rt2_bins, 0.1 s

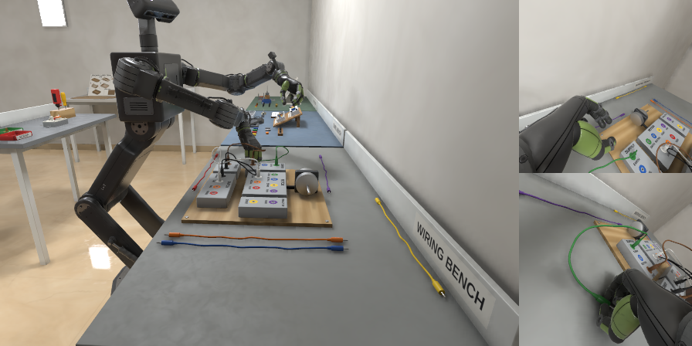R 411 71 -14, 1 -1 -100, 57 -83 1, 0, tips 18 34 105, 19 56 107, 6 43 71, -10 40 63, -21 39 57. L 555 35 256, -18 -68 -71, -95 30 -5, 23, tips 15 -28 124, 24 -65 125, 6 -66 125, -10 -40 66, -22 -39 59. Base. Camera 521 -1252 407, -6 94 -33, 100 7 0

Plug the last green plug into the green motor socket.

0 128 128 130 128 128 128 255 128 128 128 128 128 128 128 128 127 128 128 127 128 128 127 128 128 128 128 128 128 194 128 128 128 128 128 128 128 128 128 128 128 128 128 128 128 128 128 128
